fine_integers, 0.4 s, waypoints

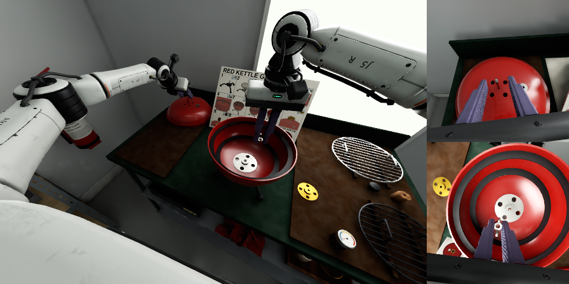R 489 -6 196, 0 0 -100, -15 99 -1, 15. L 765 397 131, 69 3 -72, 4 -100 -1, 43. Base. Camera 146 27 500, 66 23 -72, 33 -94 0
48857,-577,19574,-2358,31310,-80,1468,76504,39688,13143,-28984,-489,-11625,4267,0,0,0

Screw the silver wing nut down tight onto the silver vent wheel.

48456,728,14884,-7067,30553,30,29,76508,39677,13140,-28987,-484,-11630,4267,0,1,3
